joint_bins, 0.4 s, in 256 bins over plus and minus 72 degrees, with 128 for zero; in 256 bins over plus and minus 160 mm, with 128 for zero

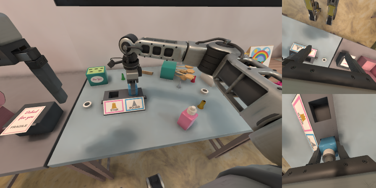R joints 93 23 -88 82 -88 93 -24, 495 -86 73, 0 0 -100, 99 -11 0, 45. L joints 148 44 -109 120 136 -91 70, 290 150 255, 0 0 -100, 0 100 0, 110. Torso joints 359. Base. Head -16 42. Camera 121 -23 378, 71 -20 -67, -27 -96 0

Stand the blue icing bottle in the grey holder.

127 128 128 128 127 127 128 94 128 128 128 128 128 128 128 255 128 128 128 128 128 128
